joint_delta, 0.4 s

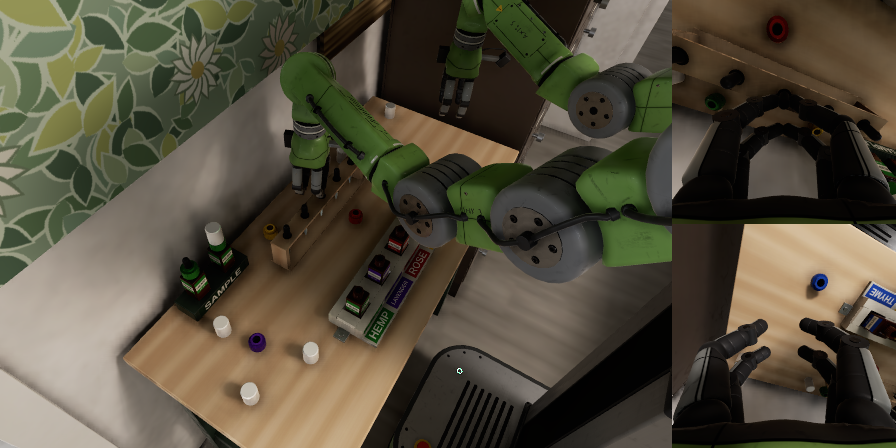R joints 23 -23 68 62 129 136 -8, 433 -348 139, 0 0 -100, -40 91 0, 35, tips 18 -25 147, 18 25 147, -18 25 146, -18 -25 147. L joints -22 33 7 58 138 121 91, 577 -3 91, 0 0 -100, -35 94 0, 7, tips 19 11 146, 18 -12 146, -18 -7 144, -18 5 144. Torso joints 818. Base. Camera 208 511 763, 32 -53 -78, -84 -54 2

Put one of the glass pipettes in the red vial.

R500500500500500500500499t500500500i500500500m500500500r500500500 L500483560529427616427493t500490496i500516493m500508496r500492497
